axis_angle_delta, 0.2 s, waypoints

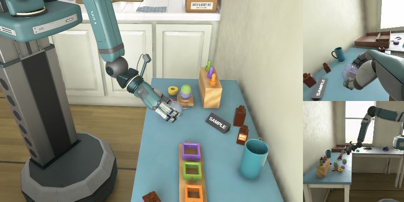R 704 31 124, 57 54 -62, 69 -73 0, 46, tips 15 14 124, 21 75 125, 4 76 125. Camera 1026 -543 617, -48 67 -57, 82 57 -2

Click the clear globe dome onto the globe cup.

position: -1.7 5.5 0.9; rotation: 0.05 0.03 1.00 5.0; gripper: 3.2; thumb: 0.1 2.0 -0.4; index: -0.1 -1.3 -0.3; middle: 0.0 -0.8 -0.2
